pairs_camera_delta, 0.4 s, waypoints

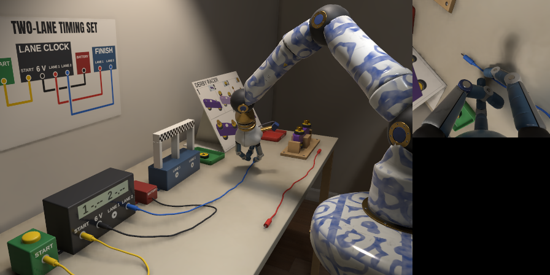R 161 66 1237, 21 70 69, -37 71 -60, 21, tips 0 28 100, 12 7 146, -12 7 147. Base. Camera 475, 1 -95 -30

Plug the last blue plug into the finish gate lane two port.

position x=+6 y=-6 z=+11 rotation rx=-0.1 ry=-1.3 rz=-0.4 grip=-1 thumb thumb_x=+0 thumb_y=+0 thumb_z=+2 index index_x=+1 index_y=+0 index_z=+0 middle middle_x=+0 middle_y=+0 middle_z=+0 | base forward=+0 left=+0 turn_left=+0.0
